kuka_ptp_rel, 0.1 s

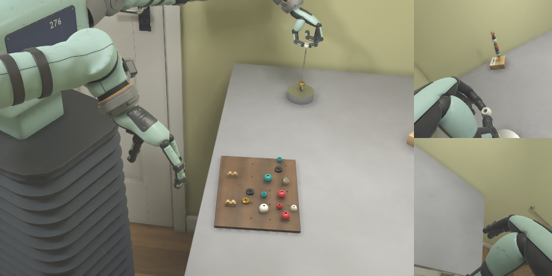R joints 100 67 -79 118 -135 90 -129, 483 -145 309, 0 0 -100, 100 0 0, 81, tips 13 -10 103, 18 89 104, 3 90 105. L joints -3 72 22 70 113 -72 19, 405 645 166, 16 -38 -91, -92 -39 0, 4, tips 15 -26 91, 15 -49 92, 6 -37 56. Torso joints 316. Base. Camera 923 -671 875, -44 67 -60, 84 55 0

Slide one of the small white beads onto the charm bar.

L: PTP_REL {A1 0.13, A2 -0.76, A3 -0.31, A4 -0.22, A5 -0.54, A6 0.51, A7 -0.68}
L: GRIP(0.7)
